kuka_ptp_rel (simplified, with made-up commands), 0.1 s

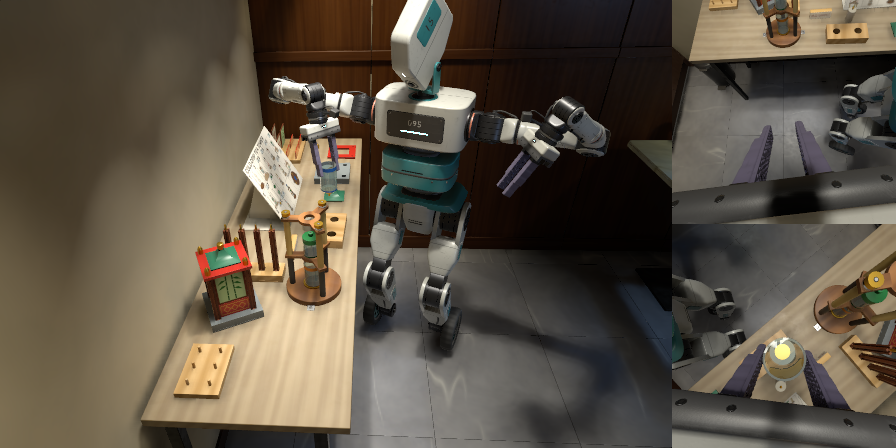R joints 123 69 -97 124 -65 88 -6, 362 -228 308, 11 23 -97, 90 -44 0, 57. L joints 111 91 -75 112 -59 97 -28, 361 349 368, 25 -43 -87, -86 -50 0, 36. Torso joints 340. Base. Camera 1631 458 1060, -73 -38 -56, -45 89 -3

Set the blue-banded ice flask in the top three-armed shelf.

R: PTP_REL {A1 0.75, A2 -3.01, A3 1.22, A4 -4.41, A5 1.20, A6 1.94, A7 0.23}
R: GRIP(44.0)
L: PTP_REL {A1 0.01, A2 0.04, A3 0.01, A4 0.05, A5 0.01, A6 -0.01, A7 0.01}
